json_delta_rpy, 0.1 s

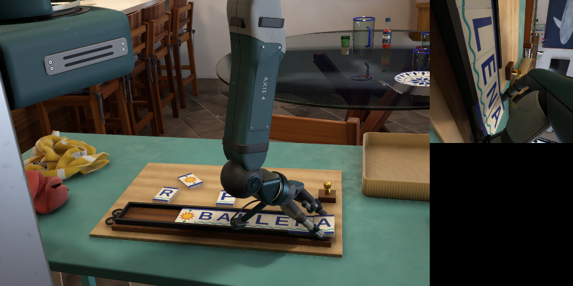R 510 -158 38, 32 -64 -70, 89 45 0, 44, tips 16 6 124, 15 87 125, 7 44 66. Base. Camera -256 -573 590, 68 62 -39, 65 -76 -7

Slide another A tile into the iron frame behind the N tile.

{"arm": {"position": {"x": -3.0, "y": 5.8, "z": 0.5}, "rotation": {"roll": 0.9, "pitch": 0.4, "yaw": -0.1}, "grip": 0.31}}
